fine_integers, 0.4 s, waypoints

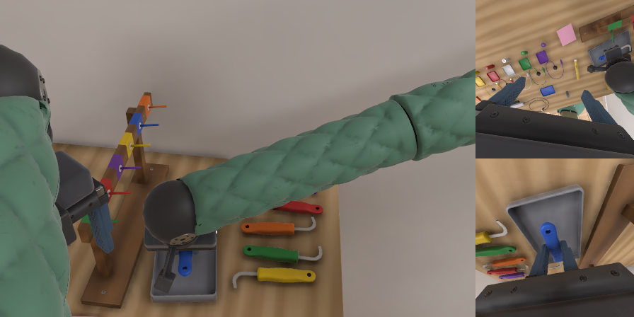R 884 207 56, 28 -31 -91, 74 68 0, 24. L 788 462 334, 0 0 -100, 0 -100 0, 110. Camera 465 563 744, 48 -58 -66, -76 -65 1
88360,20667,5600,11022,25021,-2407,2367,78802,46194,33419,31405,-3,-38,11000

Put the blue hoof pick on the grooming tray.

88479,20699,3018,11079,25000,-2355,11,78811,46250,33392,31408,-3,-22,11000
